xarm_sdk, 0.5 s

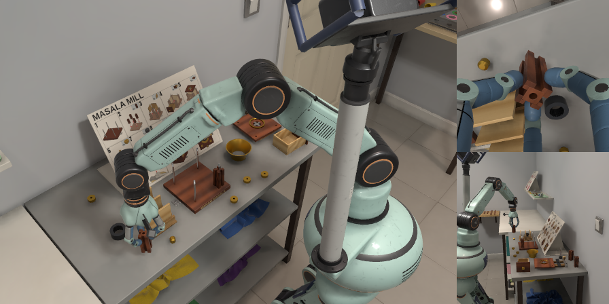R 314 496 112, 0 0 -100, 72 69 1, 26, tips 0 -19 146, 20 11 147, -18 10 147. Base. Camera -310 814 1049, 51 -52 -68, -70 -71 2
arm.set_servo_cartesian([314.4, 495.6, 111.8, 179.7, 0.0, 133.7])
arm.set_gripper_position(153)
arm.move_thumb(0.0, -19.1, 146.0)
arm.move_index(19.6, 10.5, 146.9)
arm.move_middle(-18.2, 10.4, 146.8)
base.move(0.0, 0.0, 0.0)

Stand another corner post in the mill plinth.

arm.set_servo_cartesian([330.0, 433.7, 211.4, 179.6, 0.0, 115.3])
arm.set_gripper_position(65)
arm.move_thumb(0.0, -17.3, 145.3)
arm.move_index(12.1, 7.8, 143.9)
arm.move_middle(-10.7, 8.6, 143.8)
